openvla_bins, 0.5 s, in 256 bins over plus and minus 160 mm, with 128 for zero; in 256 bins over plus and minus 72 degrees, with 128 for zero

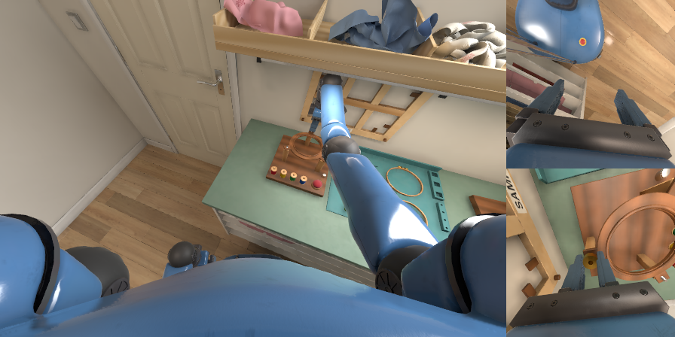R 299 -206 835, 0 55 84, -38 78 -50, 25. L -212 381 693, 0 55 84, -100 0 0, 94. Base. Camera 1560, 0 -55 -84

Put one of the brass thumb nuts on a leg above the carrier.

128 132 133 128 128 128 42 128 128 128 128 128 128 255 128 128 128
